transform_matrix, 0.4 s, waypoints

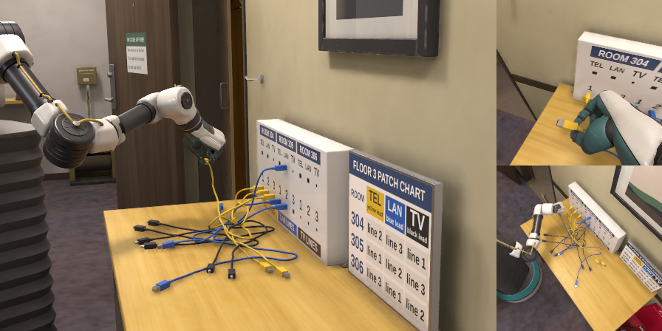R 477 -392 154, 18 44 -88, 85 -53 -9, 1, tips 14 36 124, 16 59 125, 7 45 63, -10 43 56, -22 42 51. Base. Camera -727 -1791 496, 68 70 -19, 71 -70 -2
matrix: 0.501 0.845 0.185 0.477 0.725 -0.527 0.444 -0.392 0.473 -0.088 -0.877 0.154; gripper: 0.001; thumb: 0.014 0.036 0.124; index: 0.016 0.059 0.125; middle: 0.007 0.045 0.063; ring: -0.010 0.043 0.056; little: -0.022 0.042 0.051
base: 0.000 0.000 0.000

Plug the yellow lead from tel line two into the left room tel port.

matrix: 0.688 0.606 0.400 0.509 0.512 -0.795 0.324 -0.366 0.514 -0.018 -0.858 0.168; gripper: 0.000; thumb: 0.019 0.065 0.111; index: 0.022 0.028 0.109; ring: -0.011 0.043 0.056; little: -0.021 0.041 0.052
